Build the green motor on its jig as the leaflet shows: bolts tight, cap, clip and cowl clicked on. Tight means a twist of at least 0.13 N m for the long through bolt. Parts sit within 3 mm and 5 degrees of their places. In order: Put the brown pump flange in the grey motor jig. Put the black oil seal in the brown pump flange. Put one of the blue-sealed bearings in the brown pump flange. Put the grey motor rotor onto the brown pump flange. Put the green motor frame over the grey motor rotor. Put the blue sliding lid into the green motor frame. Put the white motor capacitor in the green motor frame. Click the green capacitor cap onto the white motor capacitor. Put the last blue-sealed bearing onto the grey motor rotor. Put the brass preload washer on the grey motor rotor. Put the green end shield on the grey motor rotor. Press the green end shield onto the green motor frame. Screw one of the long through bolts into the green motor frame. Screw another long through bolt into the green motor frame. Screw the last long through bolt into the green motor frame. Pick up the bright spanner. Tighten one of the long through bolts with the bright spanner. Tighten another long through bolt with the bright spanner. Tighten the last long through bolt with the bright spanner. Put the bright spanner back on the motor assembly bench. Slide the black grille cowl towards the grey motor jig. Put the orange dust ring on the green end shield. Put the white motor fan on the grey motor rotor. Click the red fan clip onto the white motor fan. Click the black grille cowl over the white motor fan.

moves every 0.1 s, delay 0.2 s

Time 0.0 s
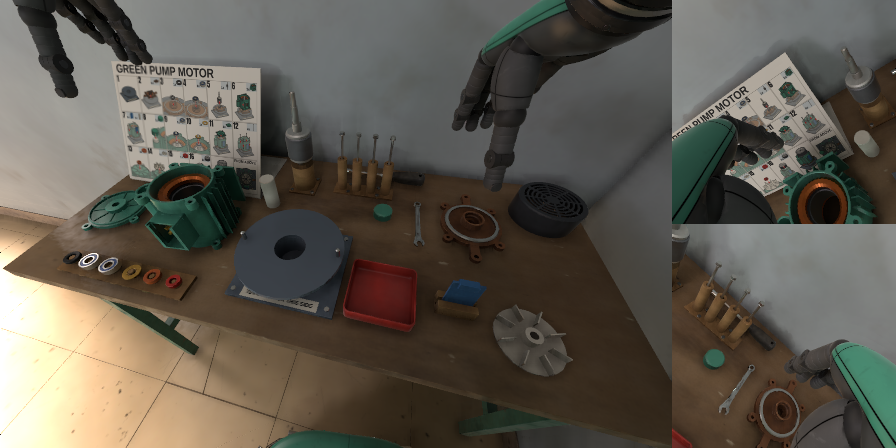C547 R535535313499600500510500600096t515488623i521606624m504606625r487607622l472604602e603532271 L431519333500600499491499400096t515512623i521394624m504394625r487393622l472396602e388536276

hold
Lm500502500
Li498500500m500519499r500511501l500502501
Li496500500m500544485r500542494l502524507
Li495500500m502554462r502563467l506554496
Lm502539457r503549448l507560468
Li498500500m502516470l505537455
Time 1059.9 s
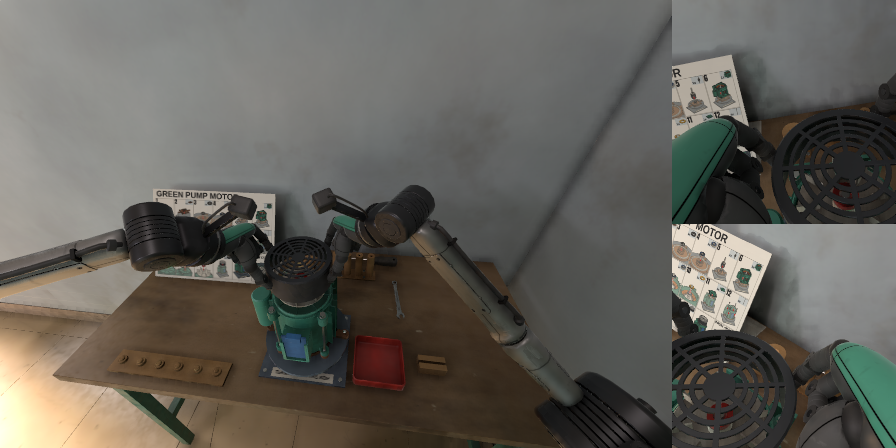C536 R493587340460591493482499598045t511507624i513589625m506545565r490542558l478541552e574586273 L465587336542590509519501402047t512496624i513412625m507455563r489457556l478458551e376546261

R496518500t507513500i503484500m500499500l500501500 L504518498t508489500i502510500
R496511499t507517499i504481500m500501498r499501498l500501499 L504511499t508486500i502512500
Rt506514499i503486500l500501498 Lm500500499r500499499l501500499
R496500498t507510500i503490500m500501498 Li503512500
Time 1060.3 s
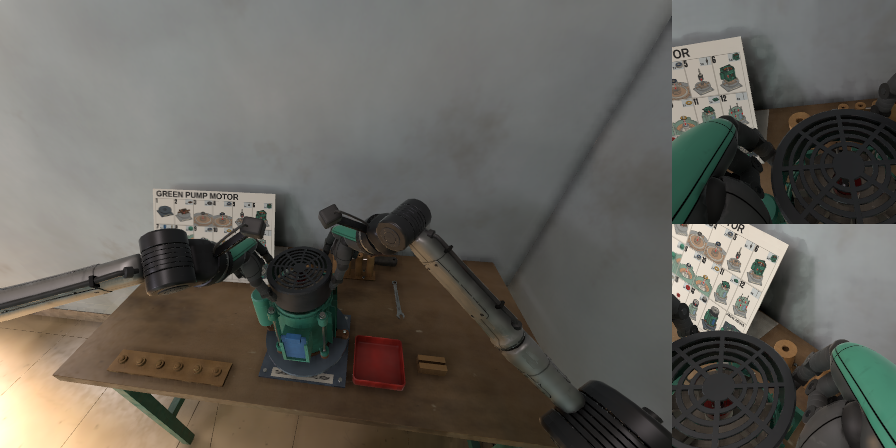C536 R493594341460591491477500597043t511507624i513587625m506544565r490542558l479541553e574588270 L465594335541590510523501403047t512496624i512412625m507455564r490458557l478458552e377548262

Rt507506500i503493500m500500498r500501499
Rt506504501i502495501m500500499
R496500498t505502501i502497501m500499502r500499501l500499501 L504500500t508489500i503510500
R496502498t505501501i502497501m500499504r500499503l501499502 L504503500t508490501i503509501
R496505498t506504500i502494500r500499503l501499503 L504505499t507491501i502508501
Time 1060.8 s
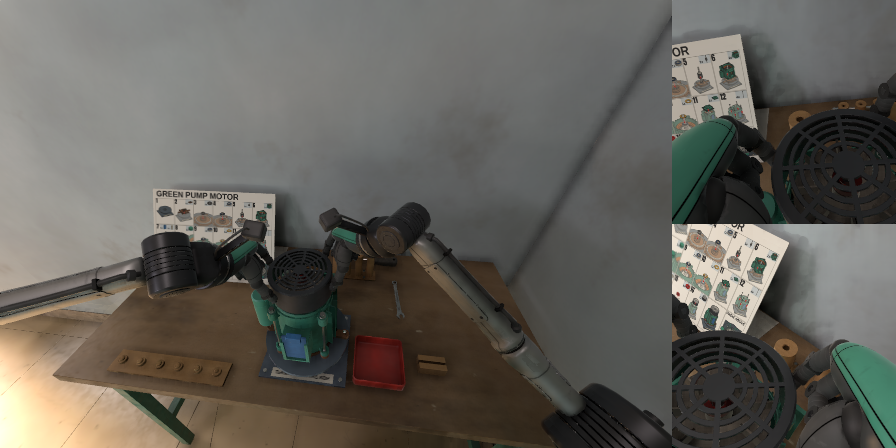C536 R493594341460591491477499597045t511507624i513589625m506545564r490543557l478541552e575588270 L465594335541590510523501403047t512496624i512412625m507455563r490457556l478459551e377548262

R496506498t507510500i503487500 L504505499t507492501i502506501m500500501r500500501l500500501
R496506498t507518499i504480499m500500499r500500499l500501500 L504505499t508489500i502510500
R496505498m500501498r500501498l500501498 L504505499t508486500i502512500
R496505498t507513500i503487500m500500497r500501497 L504505499m500500499r500500499
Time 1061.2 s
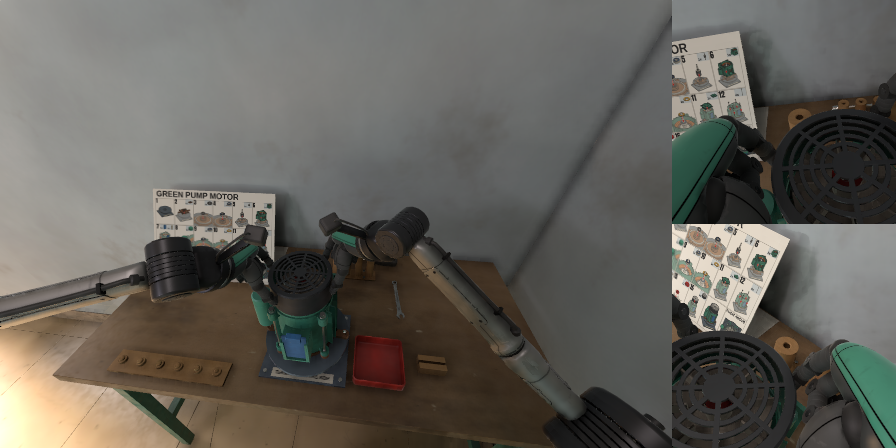C536 R493596341460591491477499597044t511507624i513588625m506544567r490542560l479540554e575589269 L465596335541591511523501403047t512496624i512411625m507455564r490457557l478458551e377549262

R496506498t507508500i503491500m500501498l500500498 L504505500i503512500l500500499
R496506498t507505500i503494500 L504505500t508487500
R496506498t506504501i502495501 L504506500
R500500500500500500500t505502501i502497501m500499502r500499501l501500501 L500500500500500500500t508489501i503509501
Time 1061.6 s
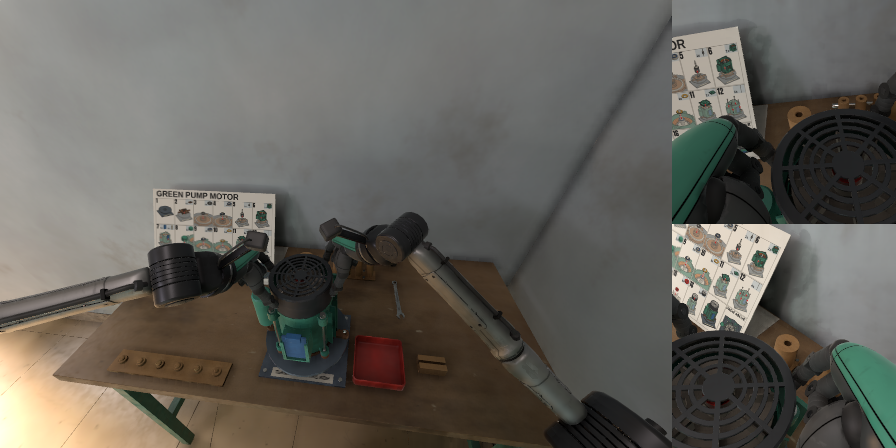C536 R493598341460591492477499597044t512507624i513588625m506545564r490543557l478541552e575590268 L465599335541590511523501403047t512496624i512412625m507455563r490457556l478458551e377550262

Rt505501501m500499503r500499503l501499502 Lt507490501i502508501
Rm500499504r500499503l501499503
Rt504502500r500499503 Lt504490500
Rm500500502l500500502
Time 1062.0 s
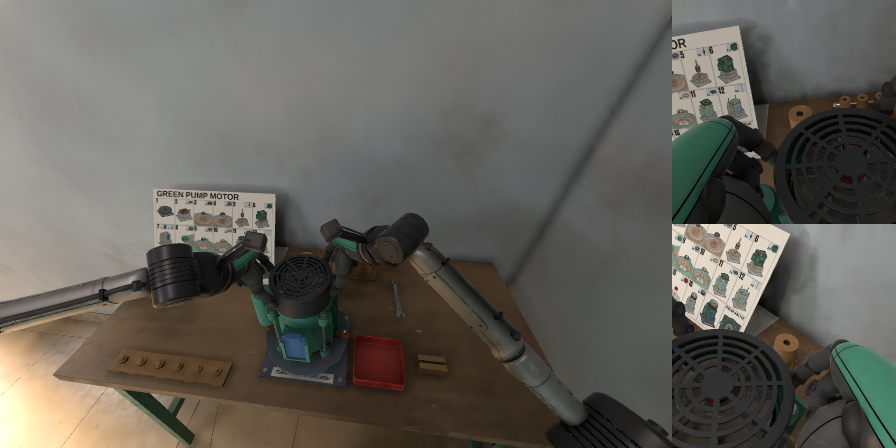C536 R493598341460591492478499597045t513506625i514588625m506544567r490542559l479540554e575590268 L464599335541591510523501403046t514496625i513413625m507455563r490457556l478459551e377549261

hold
Rt504503500i501495500m500500501 Lt505489500i502508500
R500499500t504508500i501490500 L501500500t504486500i502511500
R502499500t504514500i501484500m500500498r500501498l500500498 L499499500
R505499501t504512500i501488500m500500497r500500497 L497499499t504488500i502509500
R507499501t503509500i501491500m500500497r500501497l501501498 L495499499t503491500i501506500
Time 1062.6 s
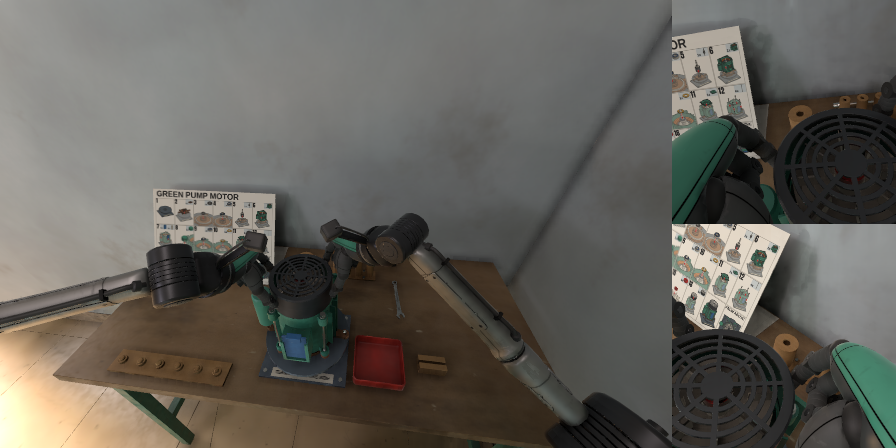C536 R494598341460591492477499597043t513507624i514587625m506544569r490541561l478540555e575590268 L464599335541591511523501403045t514495624i513414625m507455563r490457556l478459551e377549261

R508498502t501501500i501499500m500500497r500501498l501501498 L492498498t503495500i501502500
R510496503t500497500i501503500m500501498 L489496498t500498500m500500502r500500501l501500501
R514488504t499495500i500504500m500500503r500499503l500499502 L487491497t499501500i501498500m500501506r500502505l501501504
R518479503t500494500i500506500m500499510r500498508l501498507 L485484496t498506500i500494500m500501511r500503510l501502509
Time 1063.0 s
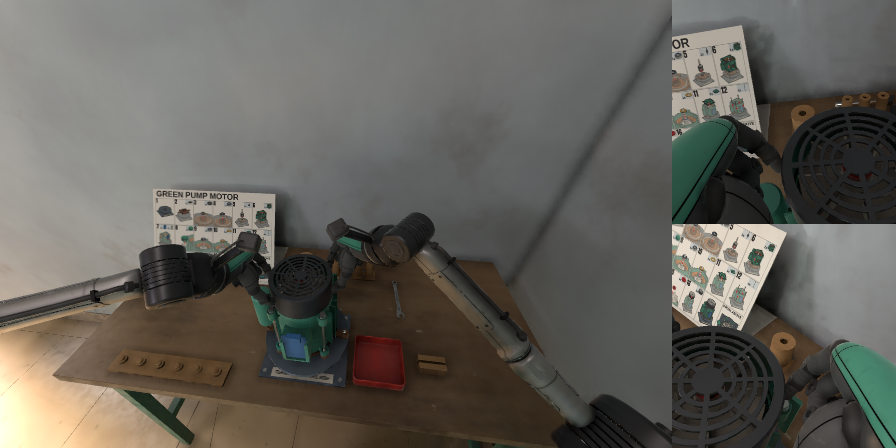C536 R496598342460591491477499597032t515515625i515579626m506544565r490542558l479541552e577589268 L461598334541590511523501403036t517488625i515419625m507455563r490457556l478459551e375546258

R523474501500500499500t500494500i500506500m500499508 L483478497500501501500r500502508l501502507
R516482499i500505500m500500505l500499504 L487484498t500504500
Li500499500
R500500500r500500501
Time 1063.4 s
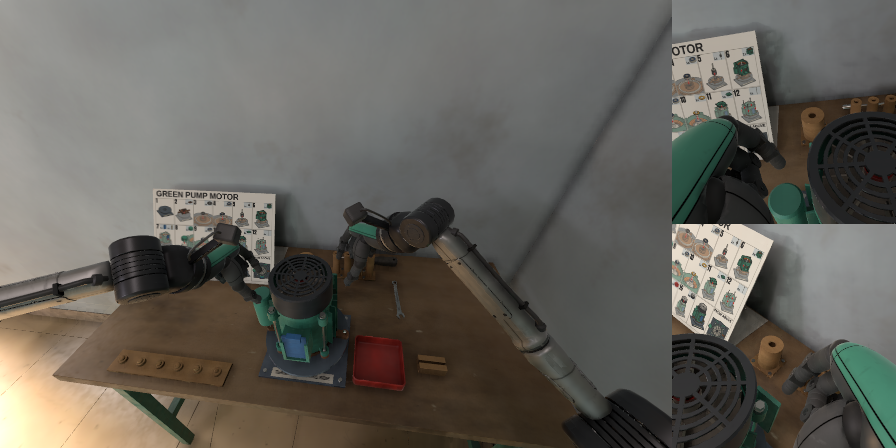C536 R503591343460591492477499597040t515509625i515585626m506543573r490540564l479539558e580587269 L456593333541591511523501403042t515493625i515414625m507457573r490460565l479461559e373541253

hold
R505496498t500494500i500506500 L495497501500501501500t500505500i500494500
R517489494500500498500t500489500i500511500 L485492502500503502500t500510500i500489500
R528484491501500497500 L474486503499505503500
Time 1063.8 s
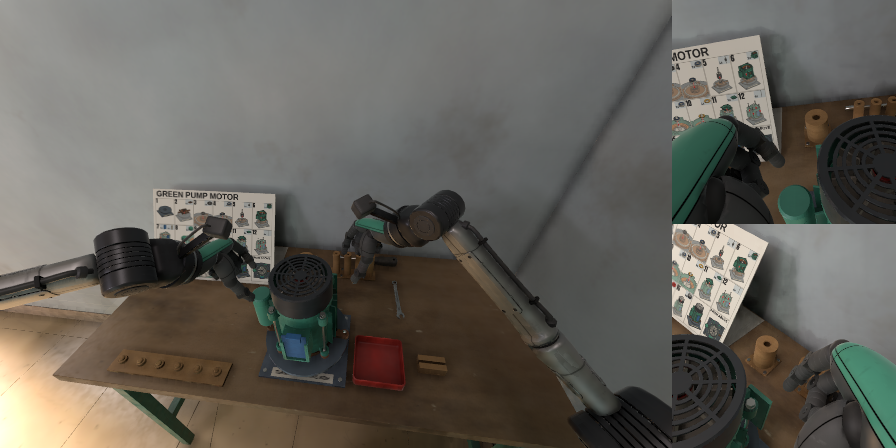C536 R504590343461592491478499597044t515506625i515587626m506543574r490540566l479539559e581586269 L455591333541591510522501403045t515494625i515413625m507456574r490460566l479461559e373539252

R532482491501500496500 L469484503499507503500
R528484491500500497500 L468483504499507504500
R523486493500500497500 L470485504499507503500
R516491496 L475488504499506503500
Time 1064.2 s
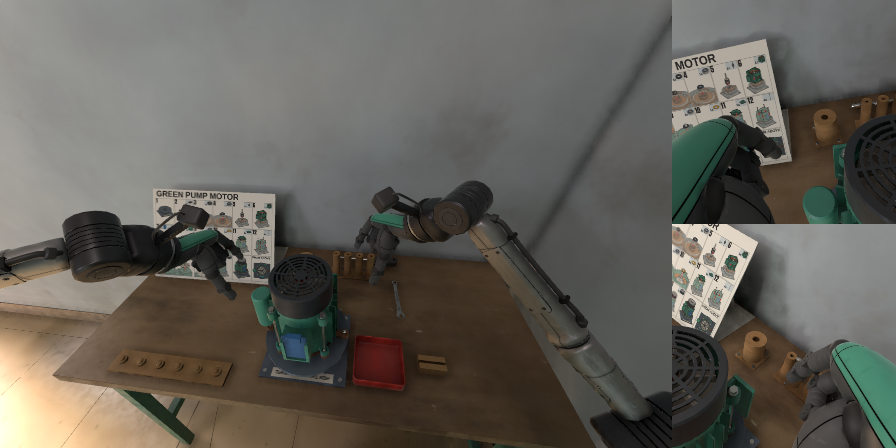C536 R515584340465593493478499597061t515496625i515598626m506543574r490540566l479539559e588583267 L444586334538592507515501401060t515504625i515402625m507456574r490460566l479461559e371531243

R508496498 L480490503499504502500
L486493502499503502500
hold
L498499500
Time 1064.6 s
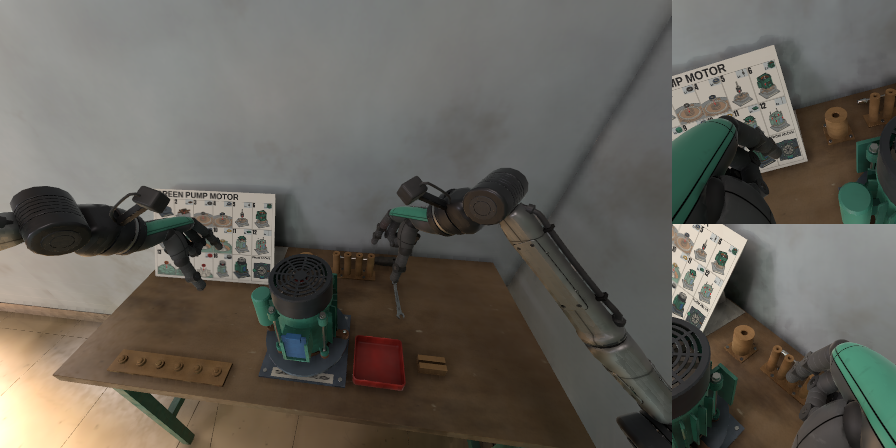C536 R521580338466594493478499598061t515495625i515598626m506543574r490540566l479539559e591582266 L435581335535594503508500400060t515504625i515402625m507456574r490460566l479461559e371528240

R500499500
hold
hold
R500500500
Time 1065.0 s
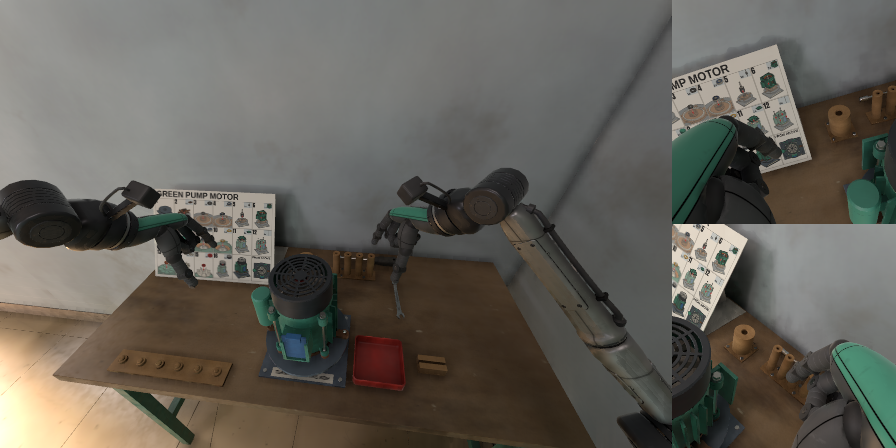C536 R521580338466594493478500597061t515495625i515598626m506543574r490540566l479539559e591582266 L433581335534594502507500400060t515504625i515402625m507456574r490460566l479461559e371527239

hold
hold
hold
hold
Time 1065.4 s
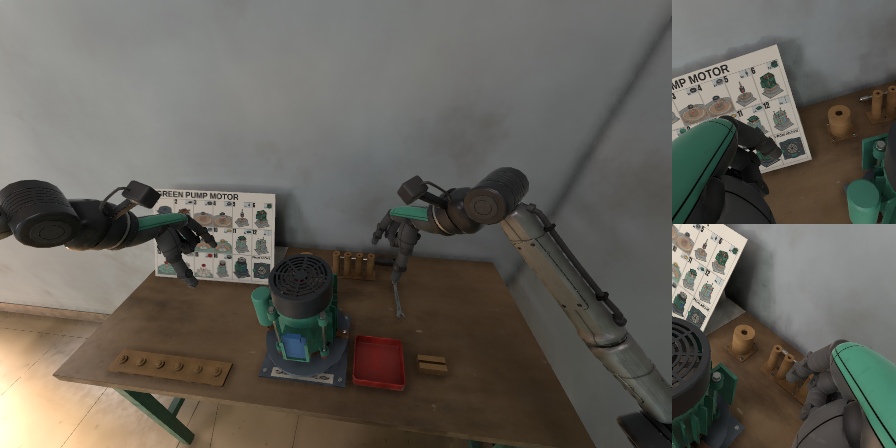C536 R521580338466594493478500597061t515495625i515598626m506543574r490540566l479539559e591582266 L433581335534594502507500400060t515504625i515402625m507456574r490460566l479461559e371527239

hold
hold
hold
hold
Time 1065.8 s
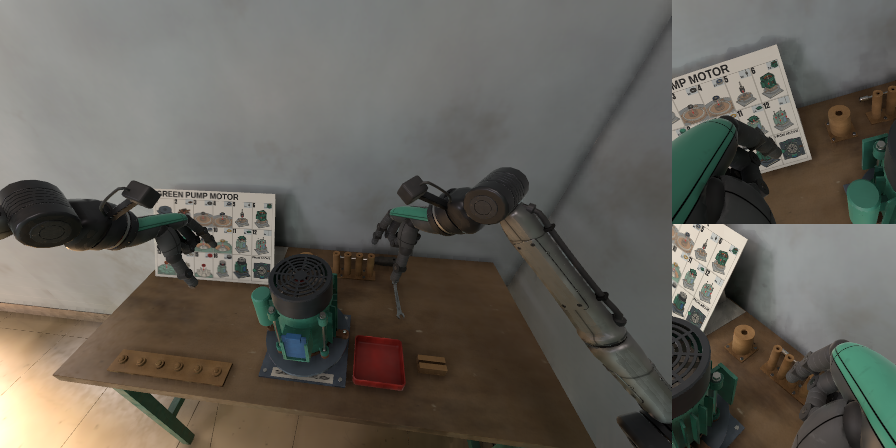C536 R521580338466594493478500597061t515495625i515598626m506543574r490540566l479539559e591582266 L433581335534594502507500400060t515504625i515402625m507456574r490460566l479461559e371527239

done
